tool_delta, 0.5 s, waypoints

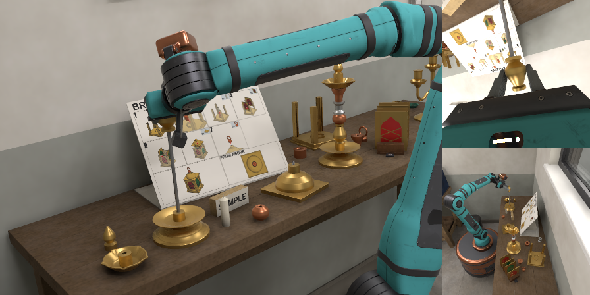R -138 235 1050, -32 45 83, -93 0 -36, 40. Camera 516, -3 29 96, 100 9 0

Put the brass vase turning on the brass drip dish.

R612500556500500500460
